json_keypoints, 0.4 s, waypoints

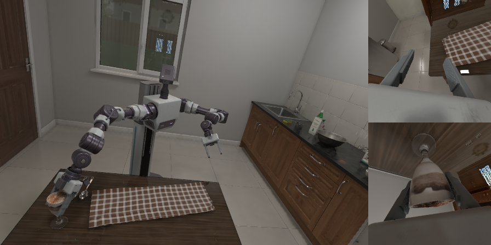R 345 -877 97, 9 -54 -84, 99 17 0, 72. L 607 -44 197, 75 -48 -46, -67 -55 -50, 70. Camera 1066 -1094 832, -54 75 -38, 76 63 18
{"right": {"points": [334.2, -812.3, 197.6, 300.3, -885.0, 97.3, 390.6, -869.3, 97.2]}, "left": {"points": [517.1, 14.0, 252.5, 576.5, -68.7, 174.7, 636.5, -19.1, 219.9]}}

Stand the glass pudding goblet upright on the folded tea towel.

{"right": {"points": [335.1, -810.7, 225.7, 306.6, -882.4, 125.3, 386.3, -868.5, 125.4]}, "left": {"points": [517.0, 14.0, 252.4, 576.6, -68.7, 174.7, 636.5, -19.2, 219.9]}}
